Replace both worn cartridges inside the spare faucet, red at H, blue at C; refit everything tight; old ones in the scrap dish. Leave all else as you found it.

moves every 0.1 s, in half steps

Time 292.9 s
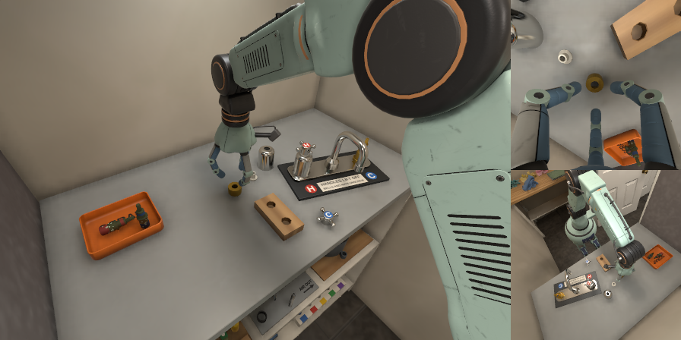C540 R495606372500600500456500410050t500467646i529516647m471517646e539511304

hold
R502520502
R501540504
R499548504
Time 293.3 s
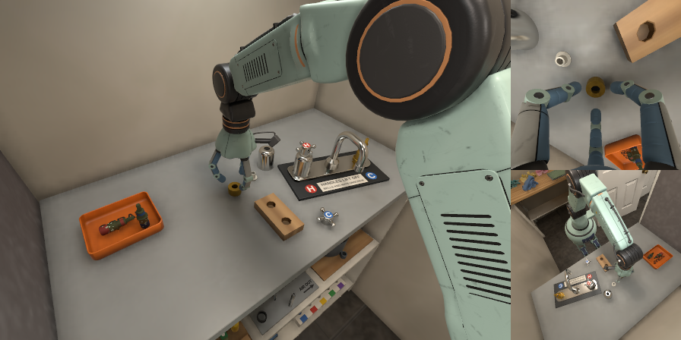C540 R495612372500600499456499410050t500467646i529516647m471517646e539512306

R500546502
R500536500
R500522500t500504500i496498500m504498500
R500510500
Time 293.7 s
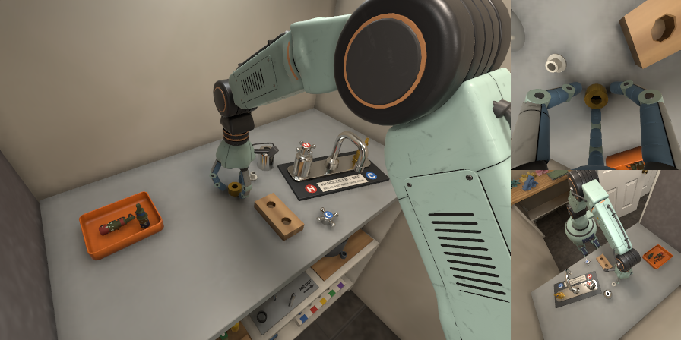C540 R495618372500600500456499410046t500469646i527516647m473516646e537515308

R500504500t500504500i496497500m504498500
Rt500504500i496497500m504498500
Rt500504500i496498500m504498500
Rt500504500i495498500m504498500
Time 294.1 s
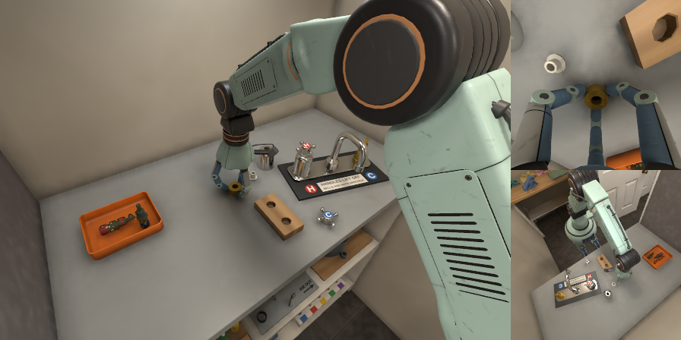C540 R495619372500600500456500410036t500474646i522513647m477513646e537515308

Rt500504500i495498500m504498500
Rt500504500i499500500m499500500
Rt500499500i498499499m501499499
Rt500505498i490495496m509495496
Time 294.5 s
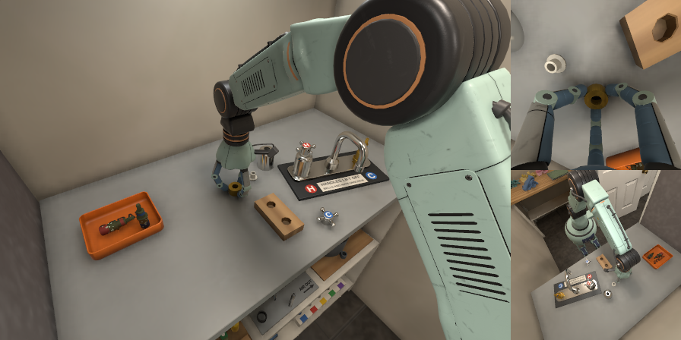C540 R495619372500600500456500410034t500476646i521512647m477513646e537515308

Rt500511495i483490491m518490492
Rt500516493i479488489m521488490
hold
R500496500
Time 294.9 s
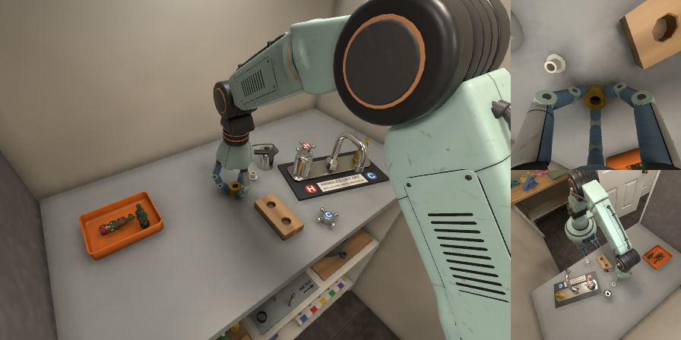C540 R495619372500600500456500410030t500477646i520511646m479512646e537515308

R502480500m520490490
R506460501
R525440507
R548428516
